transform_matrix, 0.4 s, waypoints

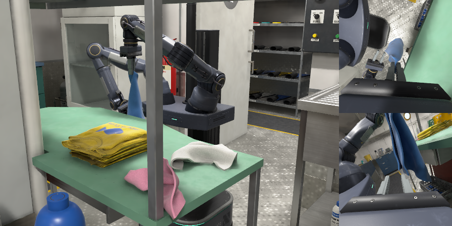R 299 -77 821, 21 98 -1, 92 -20 -33, 32. L 381 -28 1037, 0 0 -100, 98 19 0, 4. Base. Camera 1480 1181 1267, -72 -64 -26, -66 75 0
right matrix: 0.327 0.921 0.210 0.299 -0.063 -0.201 0.978 -0.077 0.943 -0.333 -0.007 0.821; gripper: 0.032
left matrix: -0.194 0.981 0.000 0.381 0.981 0.194 0.004 -0.028 0.004 0.001 -1.000 1.037; gripper: 0.004
base: 0.000 0.000 0.000

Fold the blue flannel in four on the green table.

right matrix: 0.326 0.912 0.249 0.301 -0.063 -0.242 0.968 -0.060 0.943 -0.331 -0.021 0.815
left matrix: -0.194 0.981 0.001 0.381 0.981 0.194 0.005 -0.029 0.004 0.002 -1.000 1.037; gripper: 0.000
